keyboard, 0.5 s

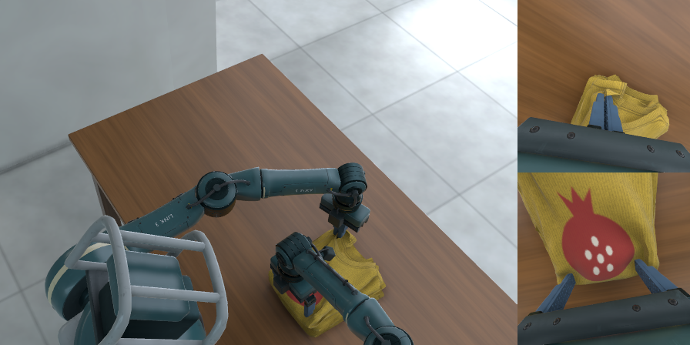R 128 1268 665, 8 100 5, 60 0 -80, 104. L 248 1249 829, 2 100 1, 77 -1 -64, 2. Base. Camera 2132, 3 78 63, 100 -4 0

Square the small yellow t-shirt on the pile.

L> d2 f9 w2 i1 e1 l1 x1
